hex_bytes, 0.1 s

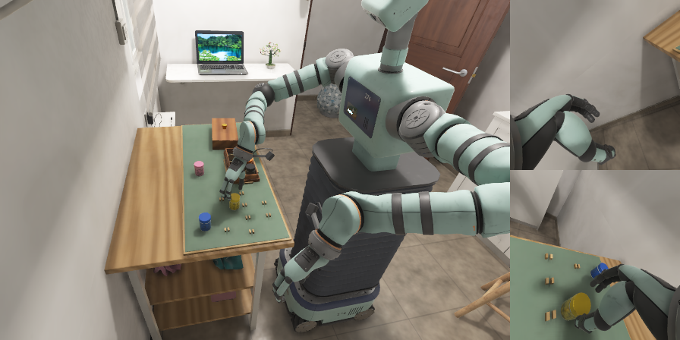R -32 614 689, 1 100 0, -62 0 -79, 50, tips 12 8 105, 21 71 106, 5 71 106. L 110 549 322, 0 100 0, 79 0 61, 50, tips 12 -8 104, 20 -70 105, 5 -70 105. Base. Camera 695, 4 60 80, 100 -6 0

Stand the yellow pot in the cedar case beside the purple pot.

7FE7F685C7F37F37FF7498068218007FA7E08008007DF8008008008008008008005E9800800800800800800800800800800800800
